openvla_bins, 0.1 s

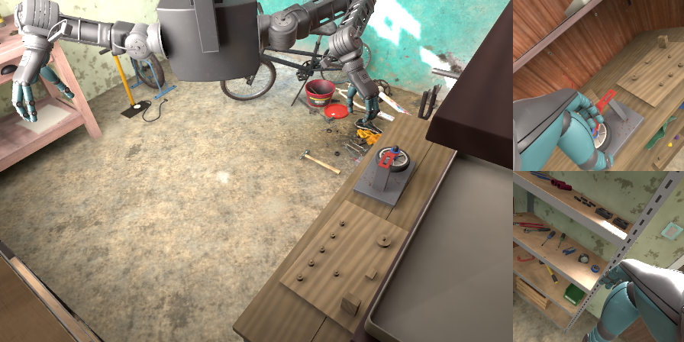R -533 -171 897, 18 75 63, -49 62 -61, 96, tips 15 -12 123, 21 106 124, 4 106 125, -13 107 122. L 325 -183 1096, 6 71 70, -62 -53 58, 50, tips 15 -15 125, 24 -79 125, 7 -79 125, -10 -40 66. Base. Camera 882, -6 -71 -70

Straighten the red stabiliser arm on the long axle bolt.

done
